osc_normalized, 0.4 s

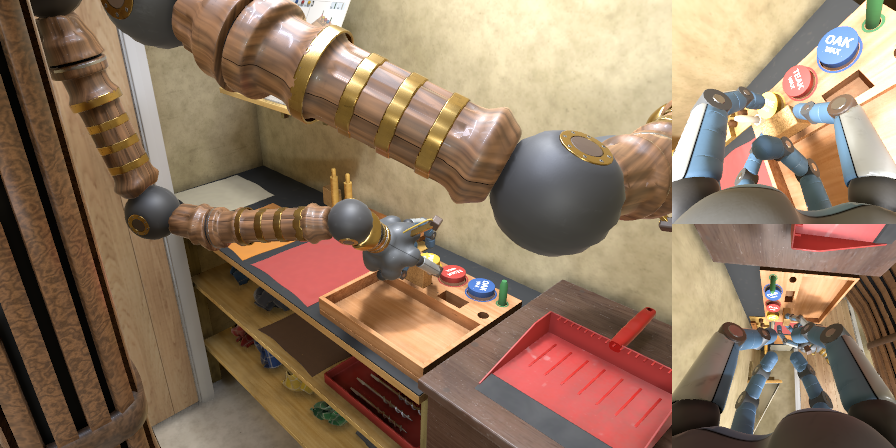R 643 -412 1089, -7 64 -76, -76 46 46, 35, tips 0 -28 179, 28 0 179, 0 27 179, -27 0 179. L 596 -143 894, 74 10 -67, 10 -99 -4, 55, tips 0 31 176, 50 0 179, -1 -43 187, 26 0 114. Base. Camera -171 -857 1531, 54 71 -46, 78 -63 -5

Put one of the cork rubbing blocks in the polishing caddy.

[-0.002, 0.000, 0.001, 0.000, 0.000, 0.000, 0.64, 0.000, 0.000, 0.000, 0.000, 0.000, 0.000, 0.000, 0.000, 0.000, 0.000, 0.000, 0.000, -0.002, 0.010, -0.052, -0.048, 0.000, 0.002, 0.59, 0.000, 0.000, 0.000, 0.000, 0.000, 0.000, 0.000, 0.000, 0.000, 0.000, 0.000, 0.000, 0.000, 0.000, 0.000]
